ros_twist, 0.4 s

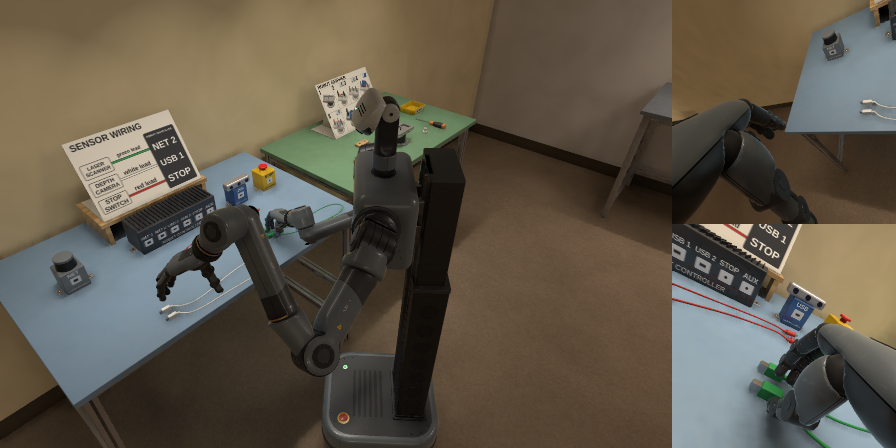R 438 -276 28, 32 -16 -93, 55 -77 32, 26, tips 17 26 123, 25 68 124, 6 68 125, -13 40 66. L 497 347 342, 0 0 -100, -100 0 0, 96, tips 17 13 122, 29 -106 123, 6 -107 125, -18 -107 121. Base. Camera 128 1082 1091, 4 -80 -60, -100 -5 0

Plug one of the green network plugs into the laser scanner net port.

right_twist: {linear: {x: -0.001, y: -0.002, z: -0.018}, angular: {x: 0.00, y: 0.00, z: 0.00}}
right_gripper: {position: 0.025}
right_thumb: {thumb_x: -0.001, thumb_y: 0.003, thumb_z: 0.001}
right_index: {index_x: 0.000, index_y: -0.003, index_z: 0.000}
right_middle: {middle_x: 0.000, middle_y: -0.003, middle_z: 0.001}
right_ring: {ring_x: 0.000, ring_y: 0.000, ring_z: 0.000}
left_twist: {linear: {x: 0.000, y: 0.000, z: 0.000}, angular: {x: 0.00, y: 0.00, z: 0.00}}
left_gripper: {position: 0.096}
left_thumb: {thumb_x: 0.000, thumb_y: 0.000, thumb_z: 0.000}
left_index: {index_x: 0.000, index_y: 0.000, index_z: 0.000}
left_middle: {middle_x: 0.000, middle_y: 0.000, middle_z: 0.000}
left_ring: {ring_x: 0.000, ring_y: 0.000, ring_z: 0.000}
cmd_vel: {linear: {x: 0.000, y: 0.000}, angular: {z: 0.000}}
